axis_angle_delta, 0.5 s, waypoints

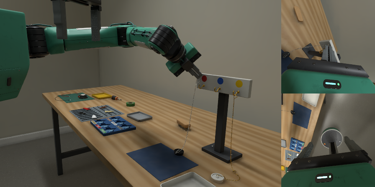R 501 8 429, 0 0 -100, 0 -100 0, 110. L 716 401 303, 46 68 -58, 71 12 70, 2. Camera 826 -408 400, -38 90 -21, 92 39 0

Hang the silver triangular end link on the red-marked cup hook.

right position: 0.0 0.0 0.0; rotation: 0.81 -0.59 0.05 0.1
left position: -0.3 -0.9 -0.4; rotation: 0.08 0.01 -1.00 0.1; gripper: 0.4
